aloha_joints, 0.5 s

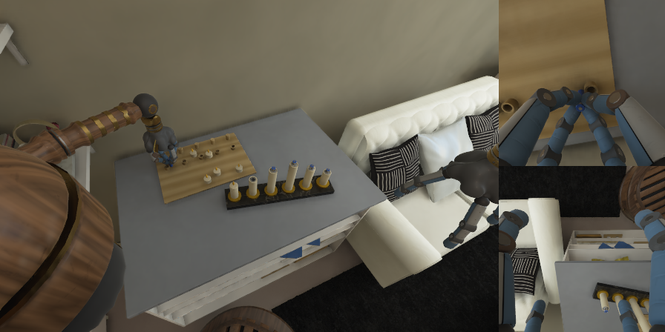R joints 67 98 -93 120 94 -83 -38, 584 -338 279, 1 -1 -100, 0 100 -1, 195, tips 0 -110 179, 109 0 179, 0 109 179, -109 0 179. L joints 83 73 -99 93 73 -82 -1, 586 611 57, 0 0 -100, -97 22 0, 8, tips 0 12 178, 15 0 178, 0 -16 178, -13 0 178. Torso joints 387. Base. Head 22 50. Camera 107 30 807, 59 24 -77, 37 -93 0
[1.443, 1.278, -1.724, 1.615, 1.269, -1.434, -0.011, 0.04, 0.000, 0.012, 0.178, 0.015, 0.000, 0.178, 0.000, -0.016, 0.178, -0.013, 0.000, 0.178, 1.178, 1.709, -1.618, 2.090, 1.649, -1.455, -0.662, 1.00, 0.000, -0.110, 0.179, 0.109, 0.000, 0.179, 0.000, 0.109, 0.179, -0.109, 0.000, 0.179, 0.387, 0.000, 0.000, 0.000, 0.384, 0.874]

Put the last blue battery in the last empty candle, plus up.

[1.438, 1.337, -1.680, 1.742, 1.321, -1.503, 0.099, 0.00, 0.000, 0.001, 0.171, -0.002, 0.000, 0.168, 0.000, 0.001, 0.168, 0.004, 0.000, 0.169, 1.178, 1.710, -1.617, 2.090, 1.650, -1.456, -0.663, 1.00, 0.000, -0.110, 0.179, 0.109, 0.000, 0.179, 0.000, 0.109, 0.179, -0.109, 0.000, 0.179, 0.386, 0.000, 0.000, 0.000, 0.384, 0.874]
